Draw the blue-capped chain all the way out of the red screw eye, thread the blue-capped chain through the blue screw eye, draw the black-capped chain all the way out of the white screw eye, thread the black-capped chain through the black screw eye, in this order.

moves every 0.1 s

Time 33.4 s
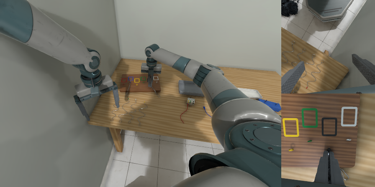C544 R518653426500600500599500487002e576585362 L458617338500600500415500448128e432487284

hold
R501499501
hold
R500498499
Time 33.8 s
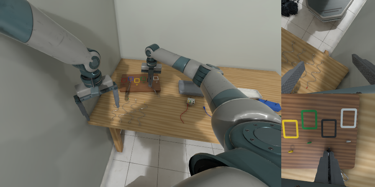C544 R518653426500600500599500487002e575584363 L458617338500600500415500448128e432487284

hold
R499498499500500500520
hold
hold
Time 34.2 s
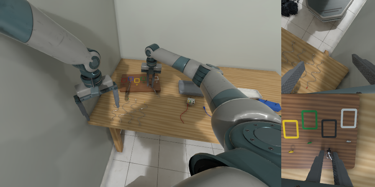C544 R518653427500600500599500487022e575584363 L458617338500600500415500448128e432487284

R500499498
R500499499
R501499507
R502499515
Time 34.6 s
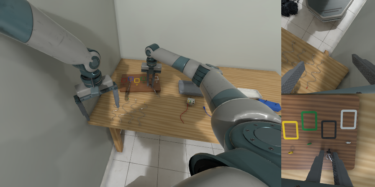C544 R518653428500600500599500487022e574584363 L458617338500600500415500448128e432487285

R503499518
R502501515
R502500509
hold
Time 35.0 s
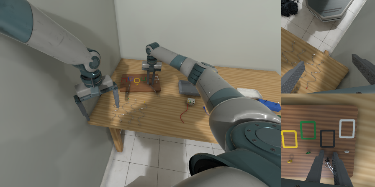C544 R519654433500600500599500487022e570583364 L458617338500600500415500448128e433487284

hold
hold
hold
R500499499500500500478
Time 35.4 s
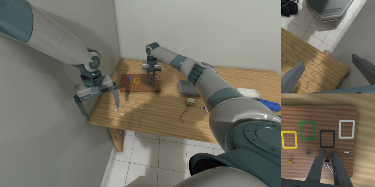C544 R519654433500600500599500487018e570583364 L458617338500600500415500448128e432487284

hold
hold
R499498498
R500497505502499500500
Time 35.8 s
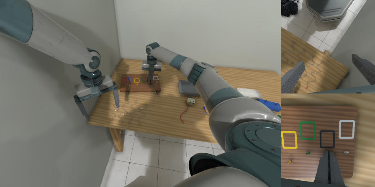C544 R519654433500600500599500487002e569583364 L458617338500600500415500448128e432487284

R500496517503498500500
R500496529505497499500
R498498536507495499500
R497499534509494499500
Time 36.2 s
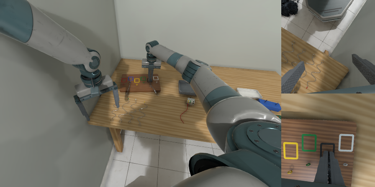C544 R519653444500600505600500492003e563581366 L458617338500600500415500448128e432487284

R497500528510494499500
R499499519509495499500
R499498509
hold
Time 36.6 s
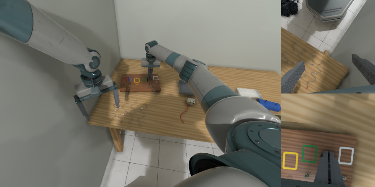C544 R518653450501599514600500497003e560581366 L458617338500600500415500448128e433487284

hold
hold
R500499498500500500537
hold
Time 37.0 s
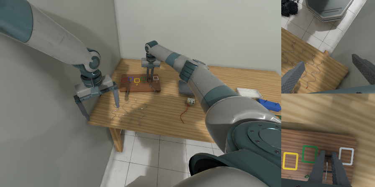C544 R518654450501599514600500497032e560581366 L458617338500600500415500448128e433487284

hold
hold
R500496498
R500489497
R499479495e504489502
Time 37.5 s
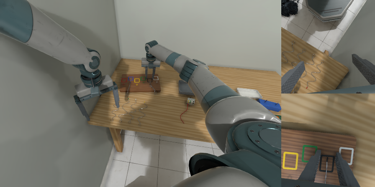C544 R518653450501599514600500497040e560581366 L458617338500600500415500448128e433487284

R500467492
R501459488
R500457486
R500461486500500500500
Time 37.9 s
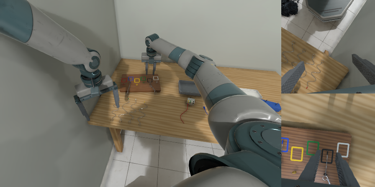C544 R518641447501599514600500497040e566575367 L458617338500600500415500448128e432487284

R499468488
R500474491
R500484493
hold
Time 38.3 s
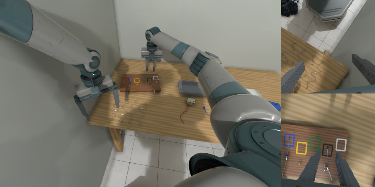C544 R518631444500599514600500497040e570572367 L458617338500600500415500448128e432487284

hold
hold
hold
hold
